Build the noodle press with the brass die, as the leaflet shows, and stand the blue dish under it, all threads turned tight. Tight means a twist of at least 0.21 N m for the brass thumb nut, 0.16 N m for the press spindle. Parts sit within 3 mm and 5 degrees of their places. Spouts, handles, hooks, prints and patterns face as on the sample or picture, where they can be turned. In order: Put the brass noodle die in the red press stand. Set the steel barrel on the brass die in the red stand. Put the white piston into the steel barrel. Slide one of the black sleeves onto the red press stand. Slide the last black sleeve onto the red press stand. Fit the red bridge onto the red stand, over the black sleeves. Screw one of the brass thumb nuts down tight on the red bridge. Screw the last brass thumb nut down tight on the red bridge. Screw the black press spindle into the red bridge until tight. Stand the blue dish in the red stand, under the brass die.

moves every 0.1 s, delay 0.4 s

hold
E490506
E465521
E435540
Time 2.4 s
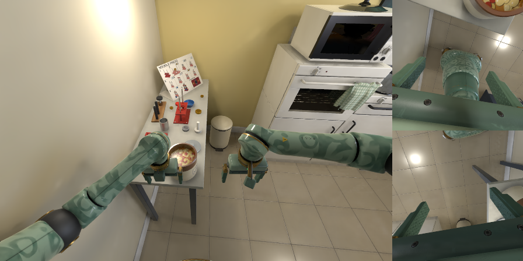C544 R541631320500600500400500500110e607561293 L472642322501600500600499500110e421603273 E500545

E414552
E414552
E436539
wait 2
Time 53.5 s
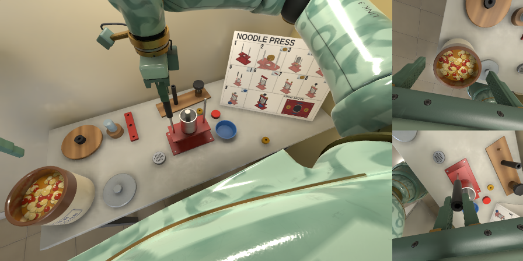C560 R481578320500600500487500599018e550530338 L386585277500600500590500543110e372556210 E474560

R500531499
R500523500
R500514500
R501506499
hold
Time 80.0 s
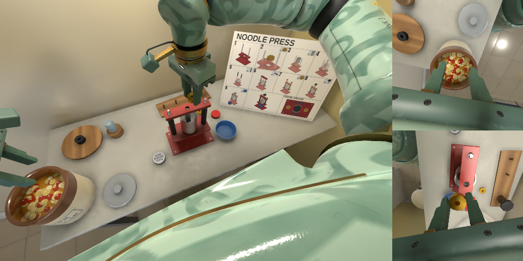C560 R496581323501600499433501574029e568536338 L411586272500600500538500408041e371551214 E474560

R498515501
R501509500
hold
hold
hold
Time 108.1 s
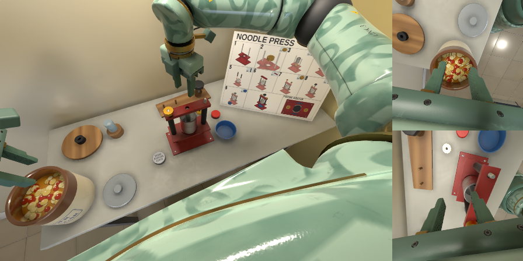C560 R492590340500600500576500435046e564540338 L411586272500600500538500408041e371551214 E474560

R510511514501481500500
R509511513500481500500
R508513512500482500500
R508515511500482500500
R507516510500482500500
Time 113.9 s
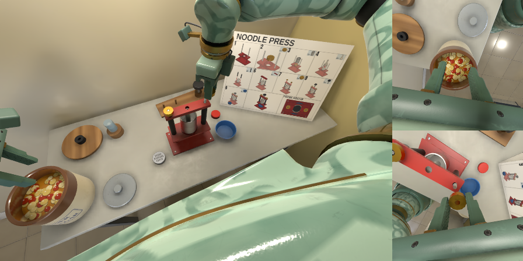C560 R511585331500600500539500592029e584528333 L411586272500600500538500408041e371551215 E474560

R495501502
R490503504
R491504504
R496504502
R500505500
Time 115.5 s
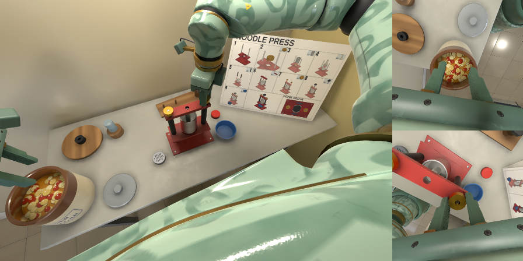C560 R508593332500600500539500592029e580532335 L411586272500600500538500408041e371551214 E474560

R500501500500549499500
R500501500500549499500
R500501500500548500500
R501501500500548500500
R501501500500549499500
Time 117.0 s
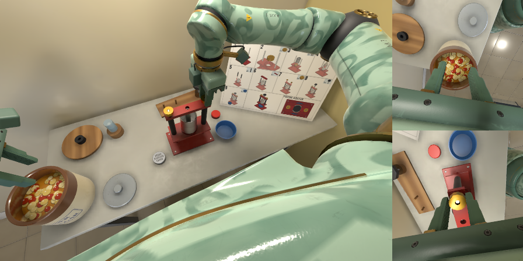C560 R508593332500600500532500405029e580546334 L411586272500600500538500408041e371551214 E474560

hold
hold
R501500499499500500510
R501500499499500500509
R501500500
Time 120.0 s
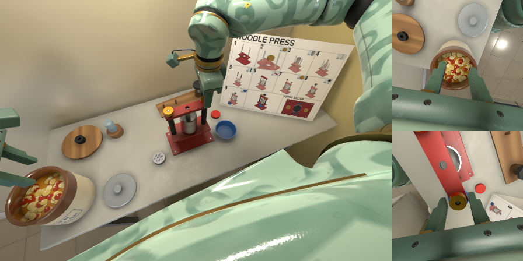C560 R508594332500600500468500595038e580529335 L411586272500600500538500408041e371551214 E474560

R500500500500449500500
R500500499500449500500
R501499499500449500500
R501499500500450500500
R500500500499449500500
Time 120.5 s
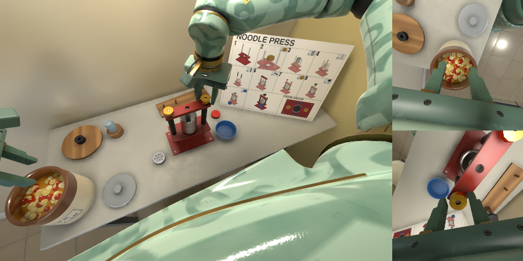C560 R508593332500600500403500526038e579525335 L411586272500600500538500408041e371551214 E474560

R500500500499448500500
R500499500500461500500
R500499499500482500500
hold
hold
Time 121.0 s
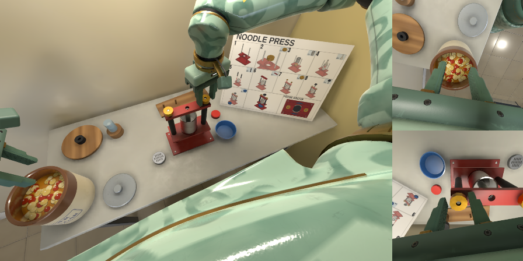C560 R508594332500600500424500434038e578521334 L411586272500600500538500408041e371551214 E474560

R500500500500500500462
hold
hold
hold
R501500500500504500500
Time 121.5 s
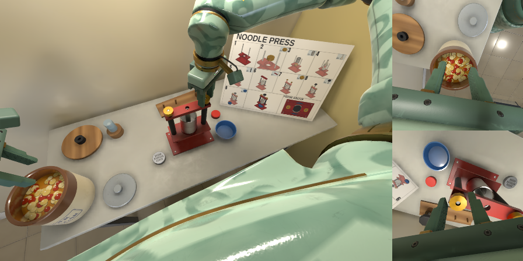C560 R508593332501600500444500417038e577519334 L411586272500600500538500408041e371551214 E474560

R501500500501522500500
R501500500501541500500
R501500500500550500500e503503500
R501500500501551500500
R501500500501551499500
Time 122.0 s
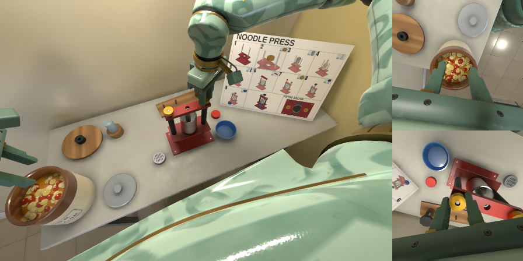C560 R508593332500600500438500421027e577519334 L411586272500600500538500408041e371551214 E474560

R501500500500551499500
R501500500500551499500
R501500500501552499500
R502500500500551499500
R502500500500551499500
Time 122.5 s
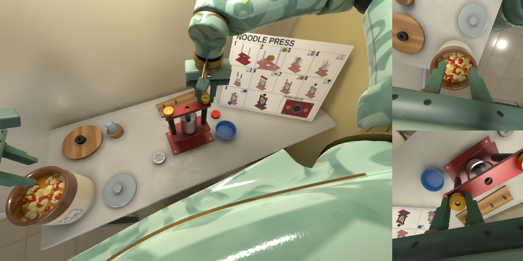C560 R508594332500600499400500494027e578523334 L411586272500600500538500408041e371551214 E474560

R502500500500551499500
R502500500500551499500
R502500500500552499500
R502500500500552499500
R502500500500552499500
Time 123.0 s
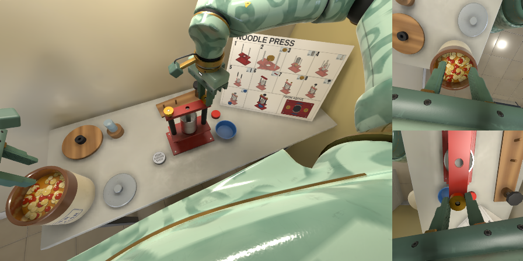C560 R508594332499600500447500585027e580527335 L411586272500600500538500408041e371551214 E474560

R502500500500551499500
R502500499499551499500
R502500499499551499500
R502500499499551499500
R502500499499551499500
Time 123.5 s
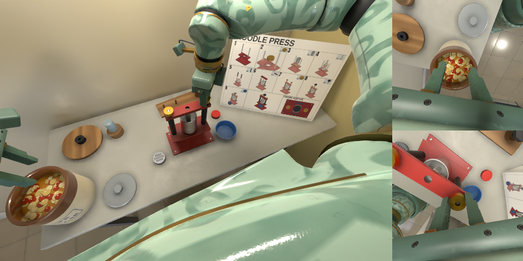C560 R508594332499600501542500591027e580532335 L411586272500600500538500408041e371551214 E474560

R501500499499551499500
R501500499499552499500
R501500499500551500500
R501500499500551500500e500506500
R501500499499551500500
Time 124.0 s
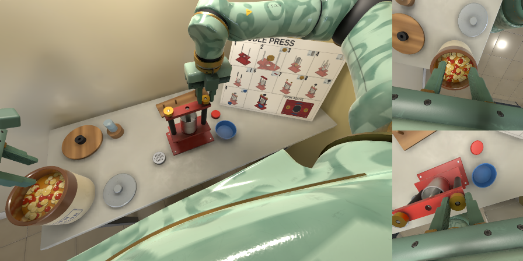C560 R508594332500600501599500516027e581538335 L411586272500600500538500408041e371551214 E474560

R501500499499551500500
R501500499500551500500
R500500499500551500500
R500500499499551500500
R500500499499547500500
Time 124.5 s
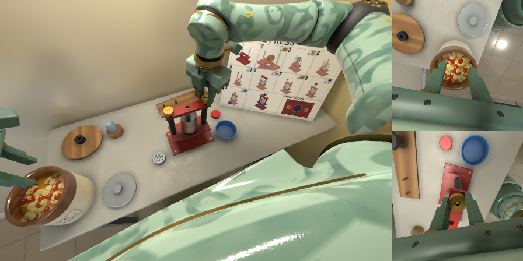C560 R508593332500600501575501434027e580542334 L411586272500600500538500408041e371551214 E474560

R500500499500529500500
R500499500499510500500
hold
hold
hold
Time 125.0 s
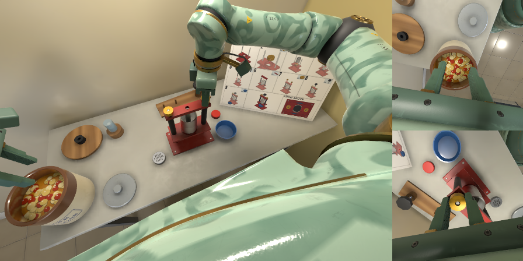C560 R508594332500600500489500401027e580548334 L411586272500600500538500408041e371551214 E474560

hold
R500499500500500500511
hold
R500500499
hold
R501500499499488500500
R501500500499467500500
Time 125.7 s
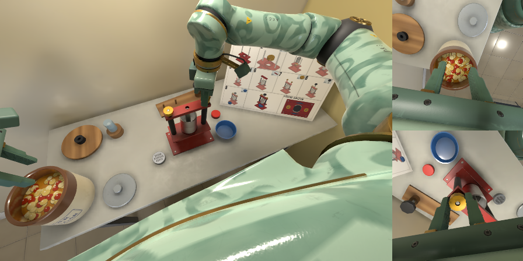C560 R508593332500600501480501402038e580549334 L411586272500600500538500408041e371551214 E474560

R500499500500453500500
R500499499500450500500
R500500499500449500500
R500500500500449501500
R501499500500449501500
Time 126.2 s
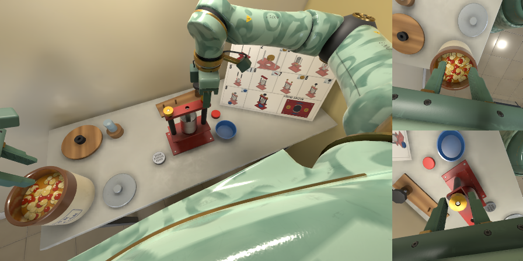C560 R508594332500600500504500400038e580547334 L411586272500600500538500408041e371551214 E474560

R501499500500449500500
R500499499500449500500
R500499499500449500500
R500500500500450500500
R500500500500450500500
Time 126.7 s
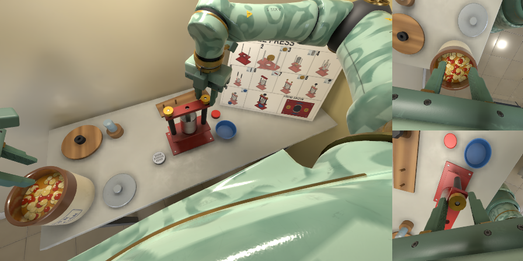C560 R508594332500600500590500455038e580541334 L411586272500600500538500408041e371551214 E474560

R501499500500449501500
R501499499499449501500
R500499500500449500500
R500500500500449500500
R500500499500449500500
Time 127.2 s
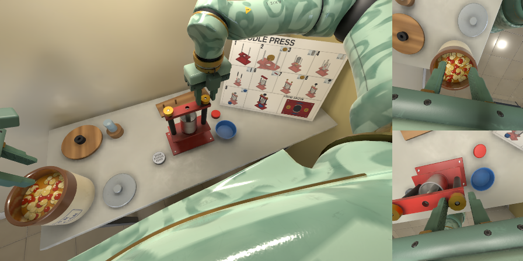C560 R508594332500600501591499541038e580536335 L411586272500600500538500408041e371551214 E474560

R500499500500449500500
R500499500499449500500
R500500499499449500500
R500500499500449501500
R501499500500449501500
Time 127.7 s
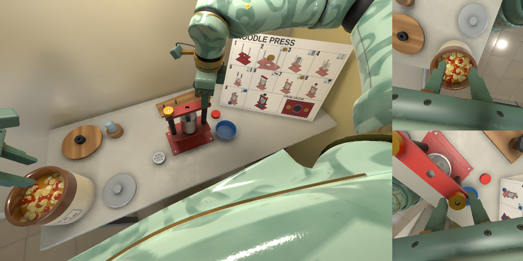C560 R508594332500600500507500600038e580531335 L411586272500600500538500408041e371551214 E474560

R501499500500449500500
R500500500500449500500
R500500500500449500500
R500499499499449500500e498488499
R501499499499449500500
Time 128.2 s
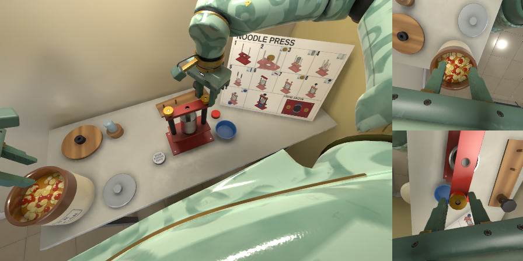C560 R508593332500600500427500569038e580526335 L411586272500600500538500408041e371551214 E474560

R501499500500449500500
R500500500500461500500
R500500500500481500500
hold
hold
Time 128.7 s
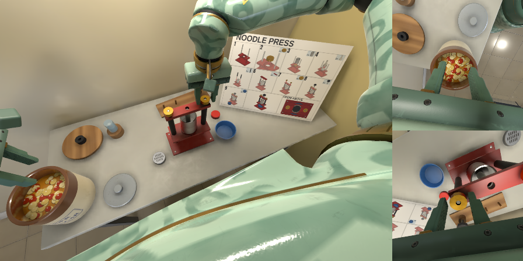C560 R508594332500600500405500469038e578522335 L410586272500600500538500408041e371551215 E474560

R500499499
R500499499500500500500
R500499500500500500462
R500500500
hold
hold
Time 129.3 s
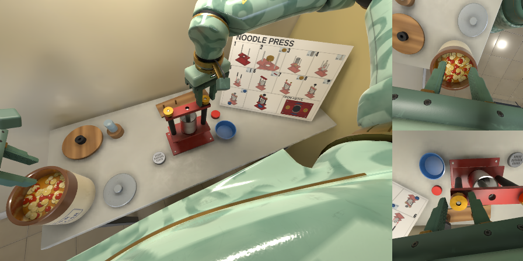C560 R508594332500600500416500445038e578521334 L411586272500600500538500408041e371552214 E474560

R501500500500504500500
R501500500500522500500
R501500500500541500500
R501500500501549500500
R501500501501551499500
R501500501500552499500
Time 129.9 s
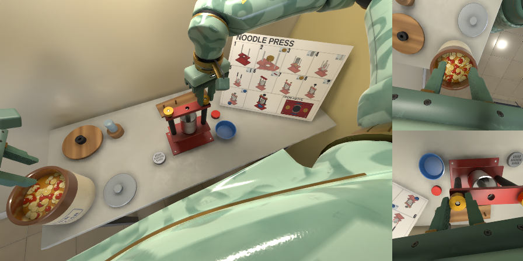C560 R508594332500600500416500446027e578521334 L411586272500600500538500408041e371551215 E474560

R501500501500552499500
R502500501500552499500
R502500500500552499500
R502500500500552499500
R502500500500552499500
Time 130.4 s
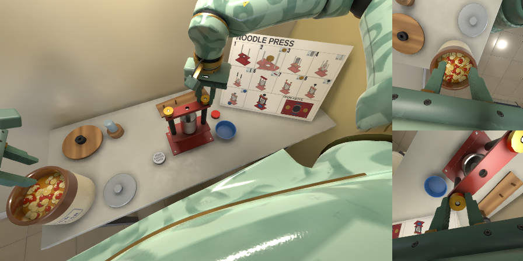C560 R508594332499600500405500532027e579525335 L411586272500600500538500408041e371552215 E474560

R502500500500551499500
R502500500500552499500
R502500500500552499500
R502500500499552499500e498505501
R502500499499552499500
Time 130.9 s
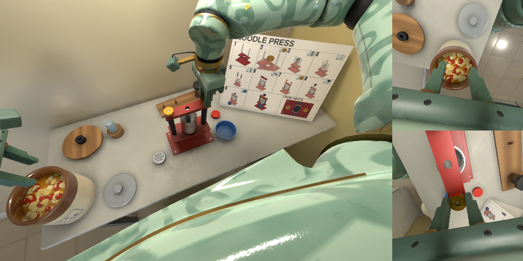C560 R508594332499600500465500594027e580530335 L411586272500600500538500408041e371551214 E474560

R502500499499552499500
R502500499499552499500
R502500499499551499500
R501500499499552499500
R501500499499551499500
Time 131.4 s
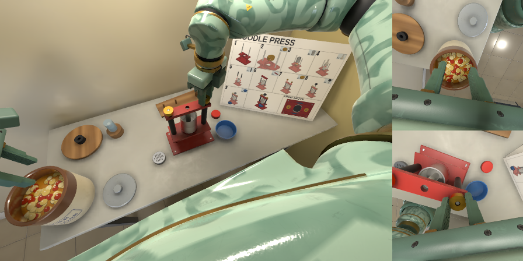C560 R508593332499600501566500575027e581533335 L411585272501600500538500408041e371551214 E474560

R501500499499551499500
R501500499499551499500
R501500499500551499500
R501500499500551500500
R500500499500552500500
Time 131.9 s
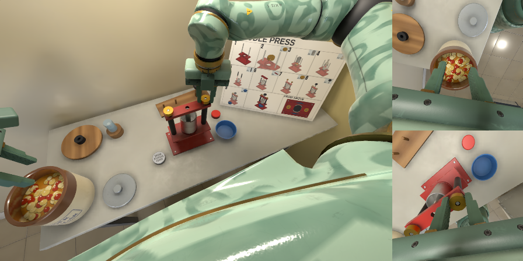C560 R508594332500600501599500486027e580538335 L411585272500600500538500408041e371551214 E474560

R500500499500551500500
R500500499500551500500
R500500499499547500500
R500500499499528500500
R500500500500510500500
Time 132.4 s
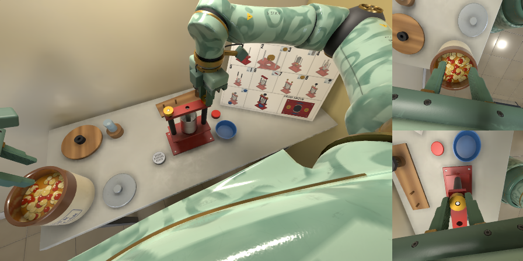C560 R508594332500600501544501410027e580545334 L411585272500600500538500408041e371551214 E474560

hold
hold
hold
hold
R500500500499500500511
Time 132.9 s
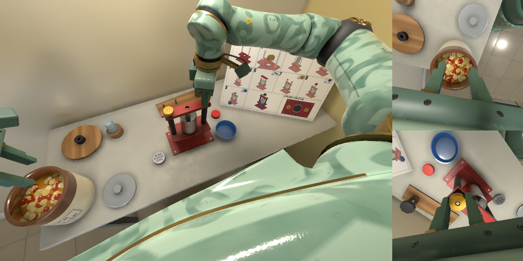C560 R508594332500600500480500402027e580549334 L411585272500600500538500408041e371551214 E474560

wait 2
R500499499
R500499499500488500500
R500499499500467500500
R501500500500454500500
R501500500500450500500
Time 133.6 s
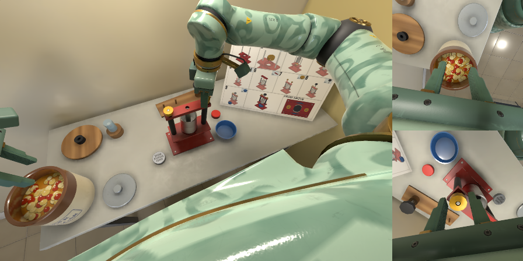C560 R508594332500600500480500402038e580549334 L411585272500600500538500408041e371551214 E474560

R500499499500449500500
R500499499500449501500
R500500500500449501500
R501499500500449500500
R501499500500449500500
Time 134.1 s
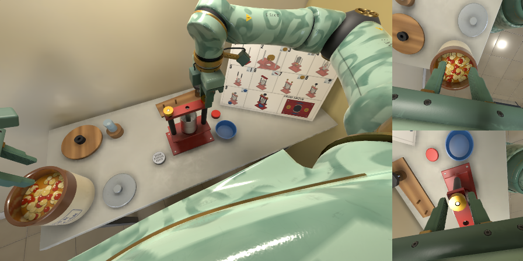C560 R508594332500600500531500405038e580545334 L411585272500600500538500408041e371551214 E474560

R500500500500449500500
R500500500500449500500
R500499500500449501500
R500499500500450501500
R501500499500450500500
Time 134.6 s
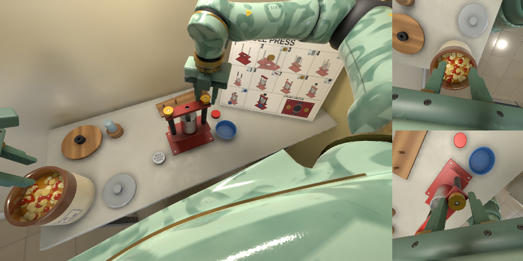C560 R508594332500600500599500483038e580539335 L411585272500600500538500408041e371551214 E474560

R500499499500450500500
R500499499499449500500
R500500500499449500500e498488500
R501500500500450500500
R501499500500450500500
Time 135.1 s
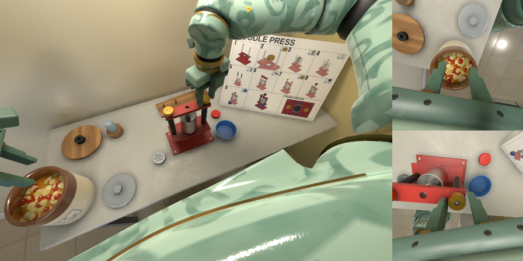C560 R508594332500600501576500565038e580534335 L411585272500600500538500408041e371551214 E474560

R500499500500448501500
R500500499500449501500
R500499499500449500500
R500499499499449500500
R500500500500450500500
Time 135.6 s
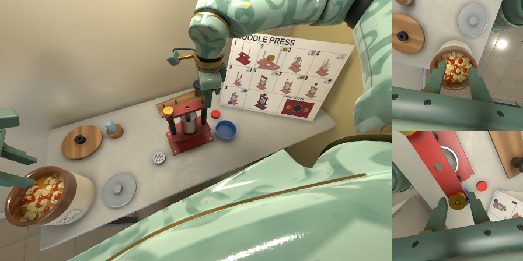C560 R508594332500600500488500599038e580528335 L411586272500600500538500408041e371551214 E474560

R500500500500449500500
R501499500500449500500
R501499500500449500500
R501500499500449500500
R500500500499461500500
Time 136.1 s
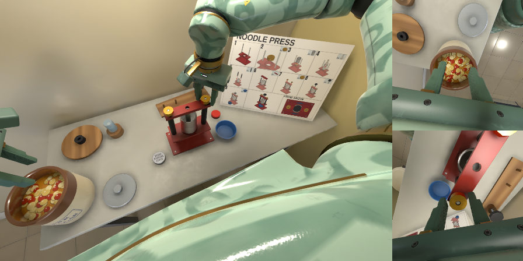C560 R508594332500600500407500536038e579524334 L411586272500600500538500408041e371551214 E474560

R500499500500482500500
R500499499500496500500
hold
R500500500
R500500500500500500462
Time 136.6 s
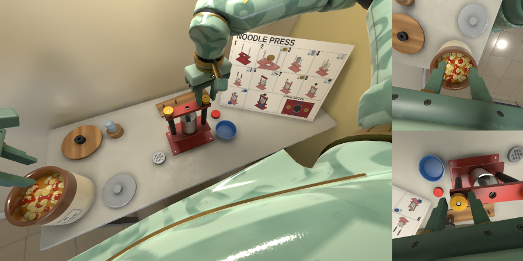C560 R508594332500600500415500448038e578521334 L411586272500600500538500408041e371551214 E474560

hold
hold
hold
R501500500500513500500
R501500500500535500500
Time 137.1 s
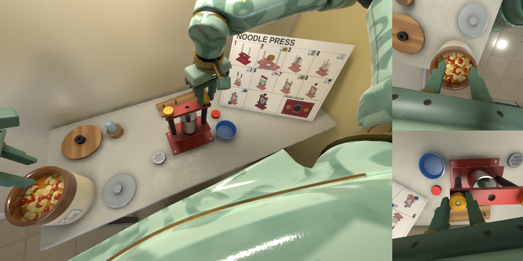C560 R508594332500600500417500445028e578520334 L411586272500600500538500408041e371551214 E474560

R501500500500550499500
R501500500500554499500
R501500500501554499500e501505501
R501500500500555499500
R502500500500554499500
